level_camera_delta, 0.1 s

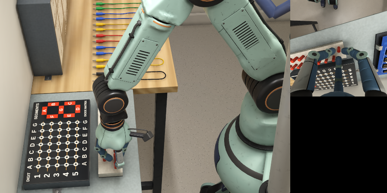R -74 972 705, 1 100 0, -65 1 -76, 19, tips 0 -18 147, 15 9 147, -15 8 147. Base. Camera 1036, 0 72 70, 100 -1 0

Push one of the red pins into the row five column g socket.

R500509500500500500494t500506500i495497500m505497500
